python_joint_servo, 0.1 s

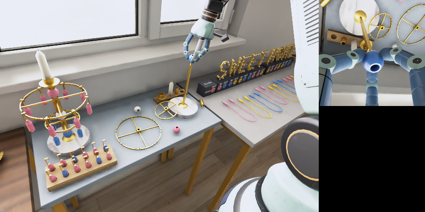R joints 24 24 86 17 65 -111, 494 -159 276, 4 21 -98, 17 96 21, 25, tips 0 -20 146, 19 11 147, -17 10 147. Torso joints 270. Base. Camera -16 363 574, 63 -46 -62, -54 -84 7
arm.servo_j([0.412, 0.427, 1.507, 0.289, 1.140, -1.933])
arm.gripper.move(0.025)
arm.move_thumb(0.000, -0.020, 0.146)
arm.move_index(0.019, 0.011, 0.147)
arm.move_middle(-0.017, 0.010, 0.147)
torso.move(0.270)
base.move(0.000, 0.000, 0.000)

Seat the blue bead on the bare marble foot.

arm.servo_j([0.410, 0.446, 1.532, 0.295, 1.096, -1.945])
arm.gripper.move(0.010)
arm.move_thumb(0.000, -0.015, 0.145)
arm.move_index(0.012, 0.006, 0.144)
arm.move_middle(-0.012, 0.008, 0.145)
